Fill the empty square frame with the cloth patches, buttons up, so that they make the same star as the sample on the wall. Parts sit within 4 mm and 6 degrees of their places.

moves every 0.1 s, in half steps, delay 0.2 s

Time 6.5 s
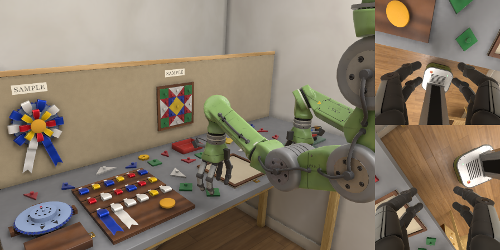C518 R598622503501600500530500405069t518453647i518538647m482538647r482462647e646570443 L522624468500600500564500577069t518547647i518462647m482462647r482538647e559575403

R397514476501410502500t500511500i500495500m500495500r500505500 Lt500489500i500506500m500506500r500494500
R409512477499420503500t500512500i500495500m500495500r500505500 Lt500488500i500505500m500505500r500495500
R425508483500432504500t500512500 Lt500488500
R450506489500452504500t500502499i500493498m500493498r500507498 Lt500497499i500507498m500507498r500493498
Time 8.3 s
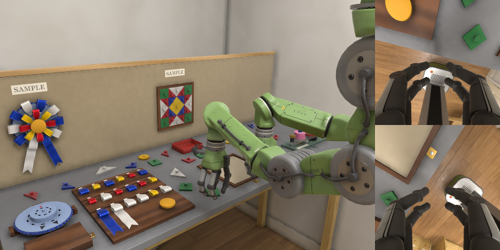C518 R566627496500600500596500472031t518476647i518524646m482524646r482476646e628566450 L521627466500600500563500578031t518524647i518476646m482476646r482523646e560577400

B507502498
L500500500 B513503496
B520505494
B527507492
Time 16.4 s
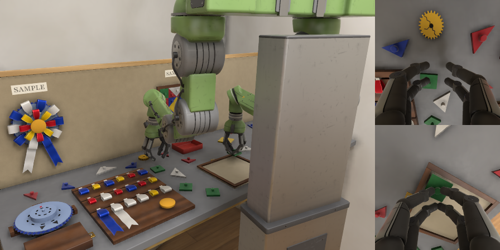C518 R552634566499600500593500463008t518489646i518513646m482505645r482495645e590573499 L465636558500600500581500559031t518524647i518476646m482476646r482523646e492580485

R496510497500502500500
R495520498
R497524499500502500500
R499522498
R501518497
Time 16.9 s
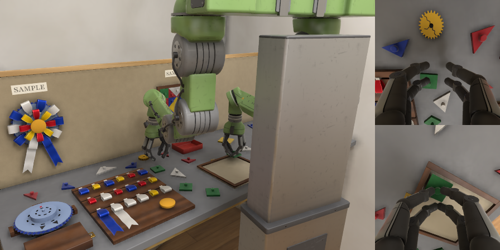C518 R551636566500600500592500462008t518489646i518513646m482505645r482495645e590574499 L465636558500600500581500559031t518524647i518476646m482476646r482523646e492580485

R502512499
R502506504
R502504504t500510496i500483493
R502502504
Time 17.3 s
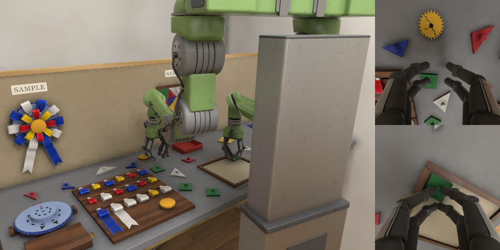C518 R551640566500600500592500461008t518489646i518513646m482505645r482495645e590575499 L465636558500600500581500559031t518524647i518476646m482476646r482523646e492580485

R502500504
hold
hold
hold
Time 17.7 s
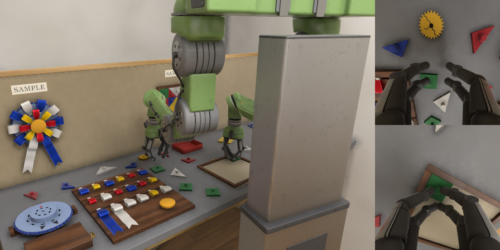C518 R551641567500600500592500461008t518488646i518512646m482505645r482495645e589575500 L465636558500600500581500559031t518524647i518476646m482476646r482523646e492580485

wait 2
Rt500505498i500492497m500493497r500507497 L503488496500494500500
Rt500499500i500499500m500499500r500501500 L505476491500486500500
Ri500501500m500501500r500499500 L510468480500464500500
Rt500499500i500501500m500501500r500499500 L517468470500440500500
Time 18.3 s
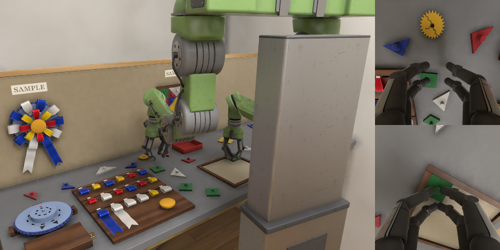C518 R551641568500600500592500461009t518488646i518513646m482506645r482494646e589576500 L466635557500600500579499562031t518524647i518476646m482476646r482523646e492580485

Rt500498500i500502500m500502500r500498500 L521478461498420501500
Rt500497500i500503500m500502500r500498500 L521494456497410499500
Rt500491500i500509500m500512500r500488500 L517514461499416498500
R502498499t500489500i500511500m500515500r500485500 L513528467500430500500
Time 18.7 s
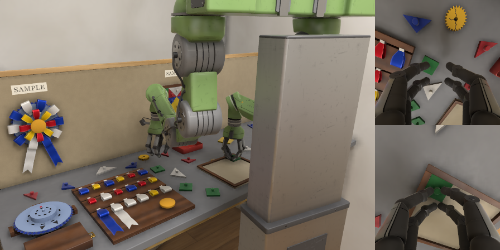C518 R551641567500600500592500461013t518485646i518515646m482508646r482492646e589575500 L469629550500600500541500591031t518524647i518476646m482476646r482523646e494581480

R504488505t500492500 L507530479498454501500
R511474513t500497500i500504500 L506526488498476501500
R526464536502498499500t500501500i500500501 L503514496
R545458561502496499500i500499500
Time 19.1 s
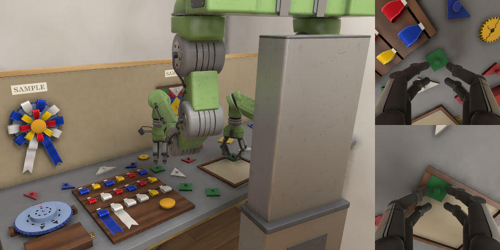C518 R552639568500600500592500461034t518475646i518525646m482522646r482478646e589575501 L471635545500600500497500600031t518524647i518476646m482476646r482523646e497586473

R559468580500494500500
R567482592500494500500m500501501
R564500587
R552512570502496499500
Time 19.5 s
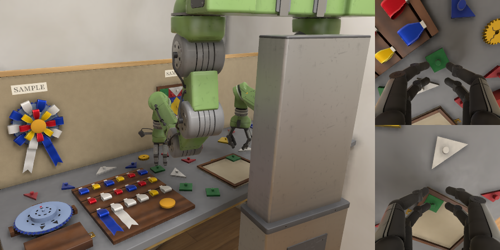C518 R562632583499600500593500464032t518476646i518524646m482523646r482477646e588572508 L471636544500600500495500600031t518524647i518476646m482476646r482523646e497587473

R534518543 L501500497
R517518521
R504510505
R501502497
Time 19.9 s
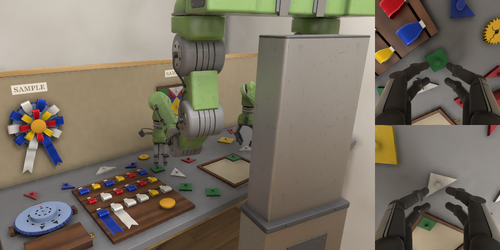C518 R572635596500600500594500467032t518476646i518524646m482524647r482477646e589570520 L472636545500600500495500600031t518524647i518476646m482476646r482523646e497587473

hold
hold
hold
hold
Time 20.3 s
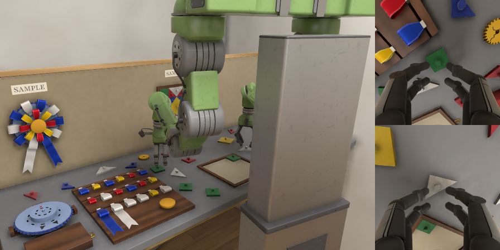C518 R572636597500600500594500466032t518476646i518524646m482524647r482477646e589571521 L472636544500600500495500600031t518524647i518476646m482476646r482523646e497587473

hold
hold
hold
R498498496
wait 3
L502514499t500495500i500504500m500504500r500496500
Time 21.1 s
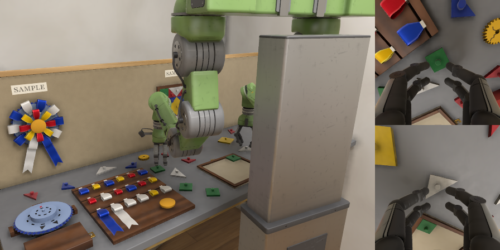C518 R572636597500600501594500466032t518476646i518524646m482524647r482477646e589571521 L472636545500600500495500600031t518524647i518476646m482476646r482523646e497587473

L504528498
L504526498t500495500i500504500m500504500r500496500
L502516499502500499500t500495500i500504500m500504500r500496500
L499510498t500495500i500504500m500504500r500496500
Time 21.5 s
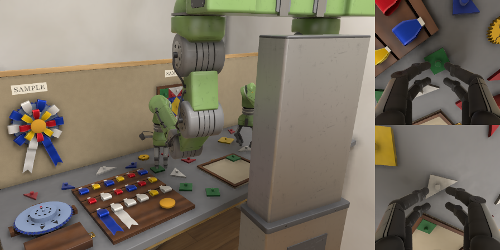C518 R572636597500600500594500466032t518476646i518524646m482524647r482477646e589571521 L472640545500600500495500600024t518519647i518479646m482479646r482520646e497588473

R501498497 Lt500495500i500504500m500504500r500496500
Lt500495500i500504500m500504500r500496500
Lt500495500i500504500m500504500r500496500
Lt500495500i500505500m500504500r500496500
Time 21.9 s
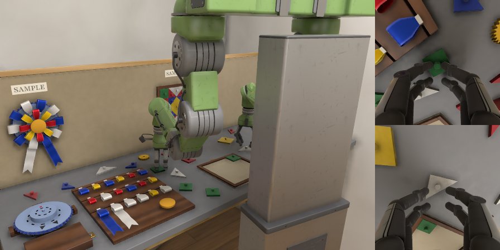C518 R572636597500600500594500466032t518476646i518524646m482524647r482477646e589571521 L472642545500600500495500600014t518513647i518484646m482484646r482516646e497589472

Lt500500499i500499500m500504500r500496500
Lm500505500r500495500
Li500500499m500505500r500495500
Lm500505500r500495500
